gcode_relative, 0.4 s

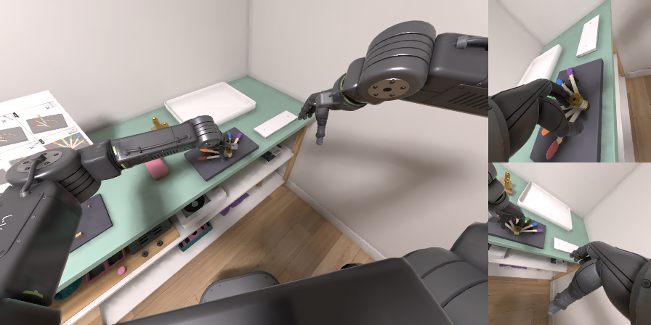R 421 -238 1074, 0 0 -100, 100 0 0, 81, tips 13 -10 103, 18 89 104, 3 90 105, -11 90 102, -24 88 86. L 559 -18 880, 0 0 -100, -94 34 0, 39, tips 13 -14 105, 18 -68 105, 5 -64 105, -8 -34 56, -18 -33 50. Base. Camera 129 -14 1334, 62 -12 -77, -18 -98 0

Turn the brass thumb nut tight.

T1 G91 G1 X-0.1 Y-0.8 Z-0.1
T2 G91 G1 X-5.5 Y-27.2 Z0.2 A0.0 B0.0 C0.0 S36.1
T2 M100 (index) -0.1 2.0 0.3
